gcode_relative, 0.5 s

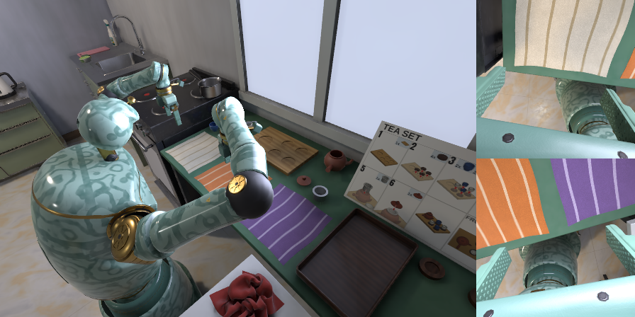R 483 -145 983, 0 0 -100, 0 -100 0, 110. L 451 329 996, 0 0 -100, 0 -100 0, 110. Base. Camera 200 -675 1519, 37 68 -64, 82 -56 -12

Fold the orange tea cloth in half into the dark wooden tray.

T1 G91 G1 X-1.9 Y5.7 Z-5.5 A0.0 B0.0 C0.0 S105.0
T2 G91 G1 X8.2 Y-12.6 Z-5.7 A0.0 B0.0 C0.0 S105.0
